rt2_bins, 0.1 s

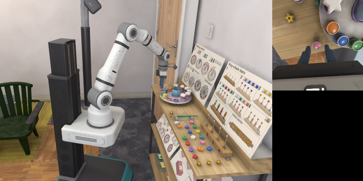R 402 423 56, 0 -1 -100, 17 -98 1, 40. Base. Camera 473 -1038 655, -16 90 -41, 98 18 2

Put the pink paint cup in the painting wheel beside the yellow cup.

0 127 128 122 128 128 128 162 128 128 128
